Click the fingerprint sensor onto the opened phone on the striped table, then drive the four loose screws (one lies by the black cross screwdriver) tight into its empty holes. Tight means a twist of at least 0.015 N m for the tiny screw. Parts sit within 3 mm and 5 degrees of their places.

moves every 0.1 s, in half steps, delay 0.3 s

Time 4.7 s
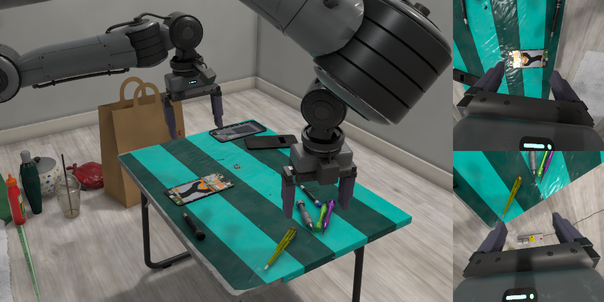C528 R542631437502600510598496519094e537536360 L485620496511599495407508464094e394578472

R502534499e502538499 L500536500e500540500
R500528500e504534499 L500526500e501540502
R500516500e502522499 L500514500e501526502
hold
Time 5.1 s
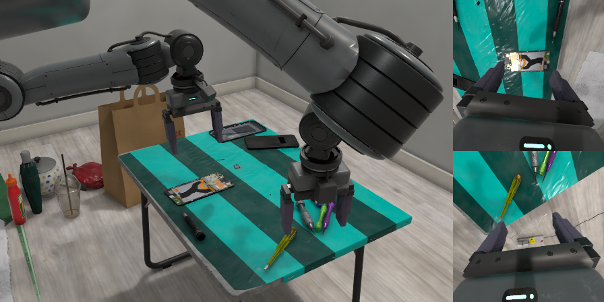C528 R542640437502600510598496519094e537545360 L485629496511599495407508464094e394587472

hold
hold
hold
hold
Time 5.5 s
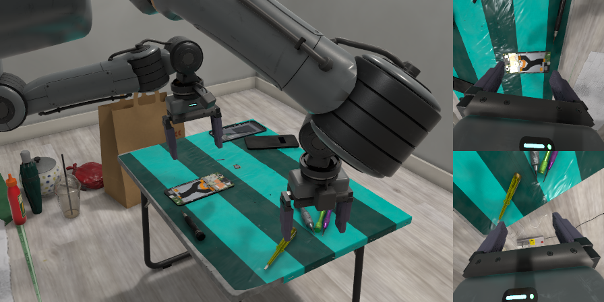C528 R542642437502600510598496519094e538549360 L485632496511599495407508464094e394593472

hold
L501502504502504499500
L501502510506510498500
L503502516509516495500
L503502522513522494500
L502504527515528495500
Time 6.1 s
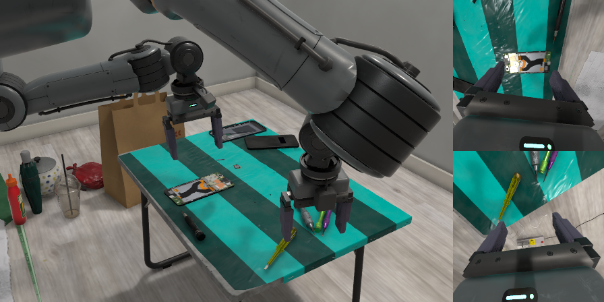C528 R542643437502600510598496519094e538549360 L485632496511599495407509465094e394593472

L505504530519534494500
L506502534521538494500
L503502539523544493500
L505502543527550494500
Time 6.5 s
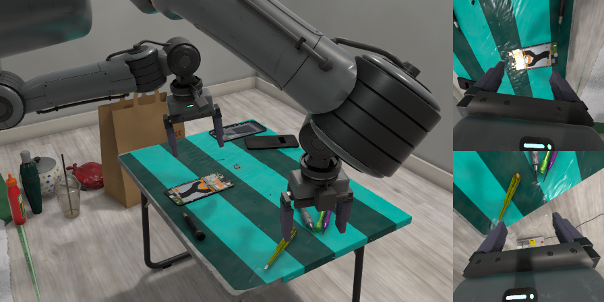C528 R542643437502600510598496519094e538549360 L486633501514599503403515482094e392593476

L505500544532556496500
L505498544535560498500e472496544
L506498546535564500500e469496541
L503498543539566503500e466492546
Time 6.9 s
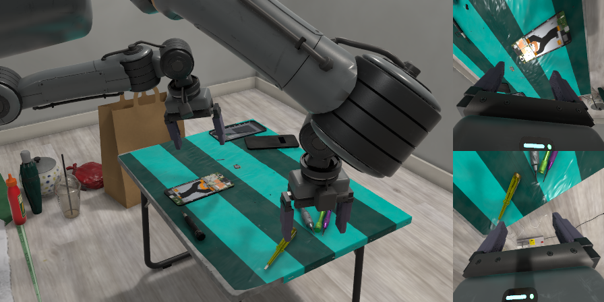C528 R542643437502600510598496519094e538549360 L487633509522596515404519519094e387593483

L501496544543570504500e463488551
L498496542545574505500e460486552
L498498540547578509500e460482554
L495496537550578512500e460478554
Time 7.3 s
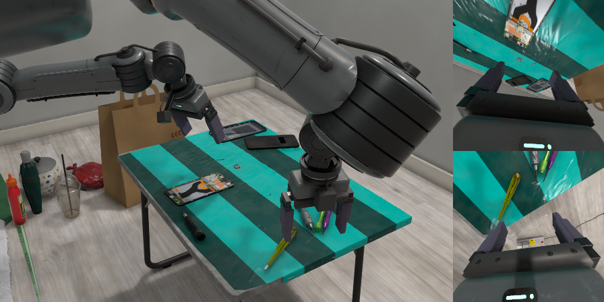C528 R542643437502600510598496519094e538549360 L488633519533590528425507566094e380592494

L491496532550578514500e458474553
L486500529551580516500e456472553
L481500527553582517500e453468552
L474502525554580519500e453464550
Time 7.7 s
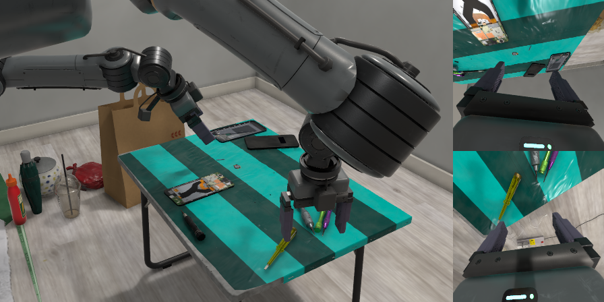C528 R542643437502599510598496519094e538549360 L488632528547581536476473593094e371588506

L469504522554580519500e454460548
L465506517554580519500e453456544
L459506515554578519500e454454541
L454508512552576520500e453452537
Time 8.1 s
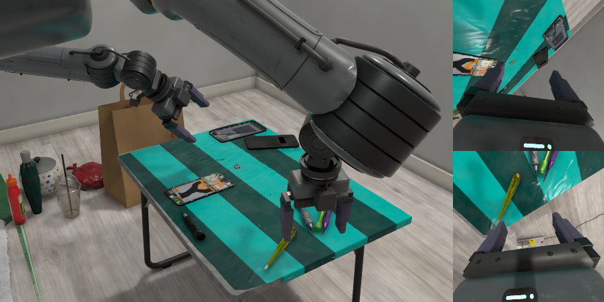C528 R542643437502600510598496519094e538549360 L484632534559573534535439570094e361581518

L447508510550574518500e454452533
L442508509549572516500
L440508508546570515500
L437508507542566514500
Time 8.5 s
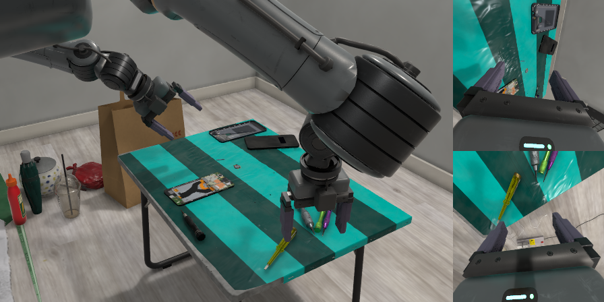C528 R542643437502600510598496519094e538549360 L475633537567570526571430508094e351570527

L435506505540564513500
L434504503537560512500
L434504502535558510500
L435502501531554507500
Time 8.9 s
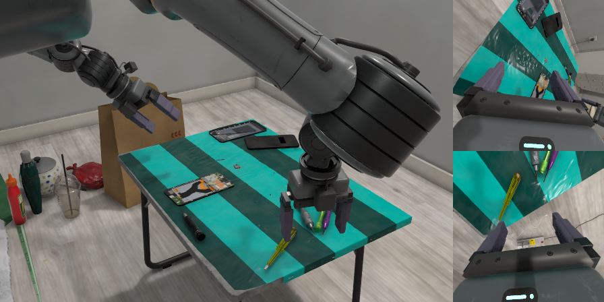C528 R542643437502600510598496519094e538549360 L461635539569571514566447447094e341559533

L435500499527550506500
L439498500525546505500
L443496499521542502500
L447496497519538500500
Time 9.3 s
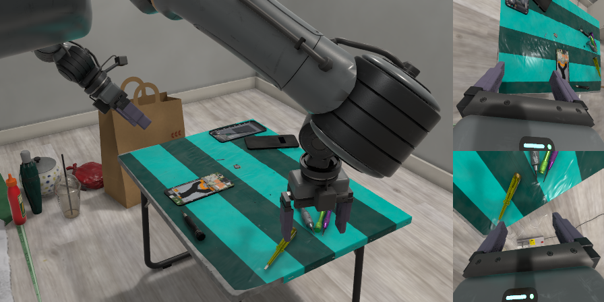C528 R542643437502600510598496519094e538549360 L446636540568574503536470412094e332548535

L453496496517534501500
L459496496513528502500
L463496497511524501500
L468494499510520499500e488472502
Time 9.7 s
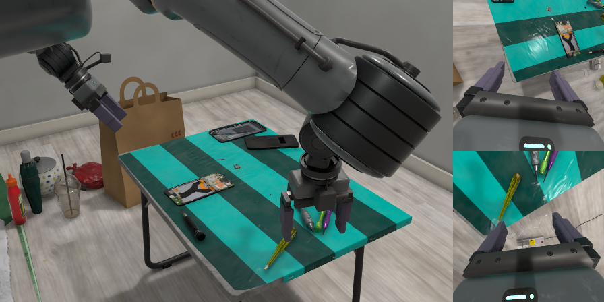C528 R542643437502600510598496519094e538549360 L433635539566575494505488401094e325540535

L474496497508516500500e492480500
L483496499504512501500e493490498
L489498497502508499500e496492499
hold
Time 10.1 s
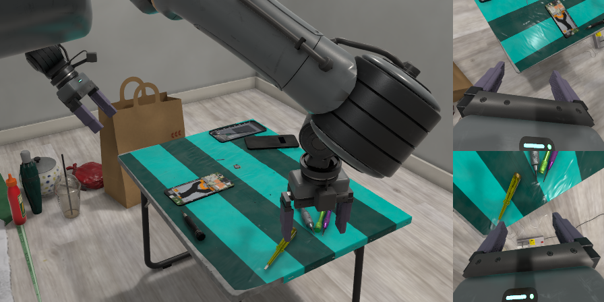C528 R542643437502600510598496519094e538549360 L425634539564576489486497401094e322534534

hold
hold
Re505492503
Re517478507
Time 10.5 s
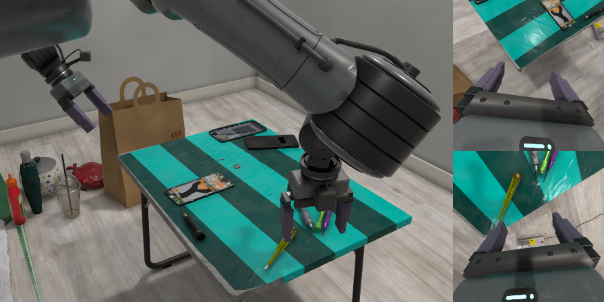C528 R542643437502600510598496519094e538549360 L422633538563576487480500402094e320532534

Re522470510
Re522468510
Re520470511 L500500500
Re518472511
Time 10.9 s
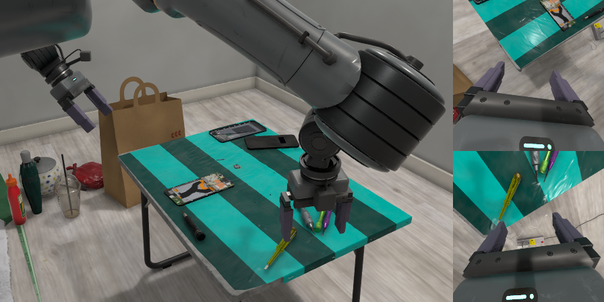C528 R542643437502600510598496520094e539547361 L422633538563576487480500402094e321532534

Re516474512
Re516476512
Re514478512
Re512480511
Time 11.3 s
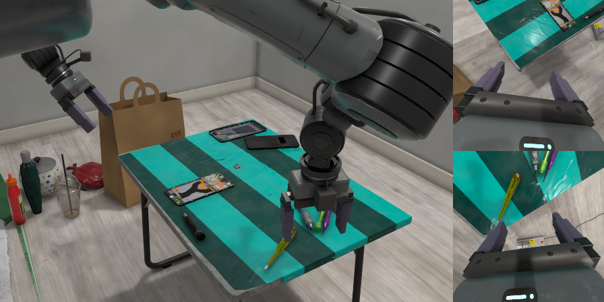C528 R542643437502600510598496519094e544541363 L422633538563576487480500402094e321532534

Re512480511
Re512480513
Re510482512
Re507486510
